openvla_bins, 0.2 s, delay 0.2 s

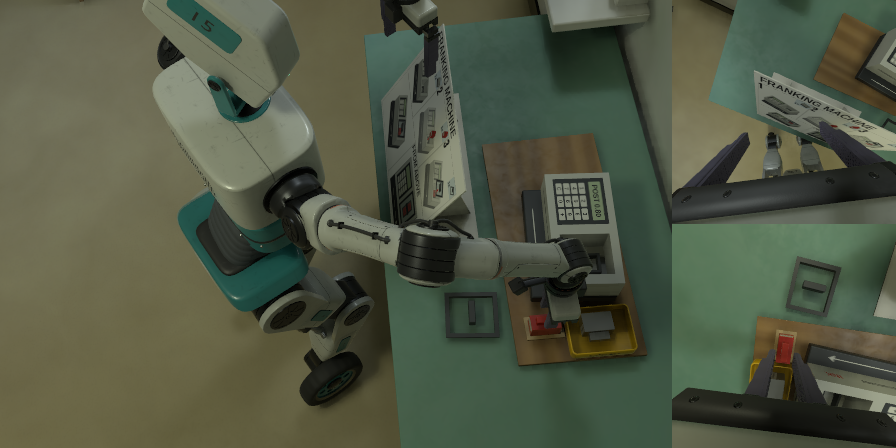R 424 178 1526, 11 45 89, -5 -89 46, 32. L 154 -364 1599, 11 45 89, 56 71 -43, 128. Base. Camera 2385, -11 -45 -89

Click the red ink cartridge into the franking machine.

129 133 137 128 128 128 63 128 128 128 128 128 128 255 128 128 128
